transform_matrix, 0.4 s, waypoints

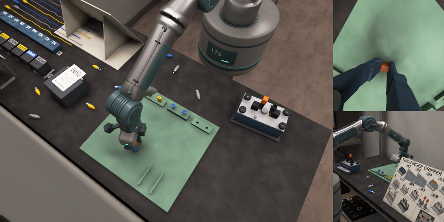R 743 -71 21, 0 1 -100, -94 -35 0, 17. Base. Camera 948 195 810, -41 -27 -87, -53 85 -1
matrix: 0.350 -0.937 -0.003 0.743 -0.937 -0.350 0.009 -0.071 -0.009 0.000 -1.000 0.021; gripper: 0.017
base: 0.000 0.000 0.000

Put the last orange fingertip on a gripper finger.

matrix: 0.350 -0.937 -0.001 0.738 -0.937 -0.350 0.008 -0.065 -0.008 -0.002 -1.000 0.047; gripper: 0.009
base: 0.001 0.000 0.000
